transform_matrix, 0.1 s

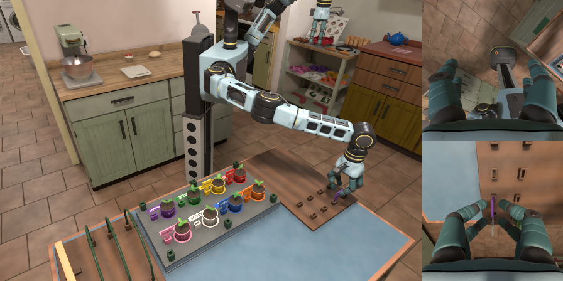R 614 -390 97, 0 0 -100, -82 57 0, 18, tips 19 -16 131, 19 18 131, -19 18 131, -19 -18 131. L 415 186 464, 0 0 -100, 0 -100 0, 112, tips 19 66 131, 19 -66 131, -19 -66 131, -19 66 131. Base. Camera 422 -1180 753, -30 77 -57, 93 37 1
right matrix: -0.574 -0.819 -0.002 0.614 -0.819 0.574 -0.002 -0.390 0.003 0.000 -1.000 0.097; gripper: 0.018; thumb: 0.019 -0.016 0.131; index: 0.019 0.018 0.131; middle: -0.019 0.018 0.131; ring: -0.019 -0.018 0.131
left matrix: 1.000 0.000 -0.002 0.415 0.000 -1.000 0.000 0.186 -0.002 0.000 -1.000 0.464; gripper: 0.112; thumb: 0.019 0.066 0.131; index: 0.019 -0.066 0.131; middle: -0.019 -0.066 0.131; ring: -0.019 0.066 0.131
base: 0.000 0.000 0.000

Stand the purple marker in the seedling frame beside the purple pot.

right matrix: -0.580 -0.815 -0.003 0.613 -0.815 0.580 -0.001 -0.390 0.003 0.002 -1.000 0.076; gripper: 0.009; thumb: 0.019 -0.010 0.131; index: 0.019 0.013 0.131; middle: -0.019 0.014 0.131; ring: -0.019 -0.014 0.131
left matrix: 1.000 0.000 -0.003 0.415 0.000 -1.000 0.000 0.186 -0.003 0.000 -1.000 0.464
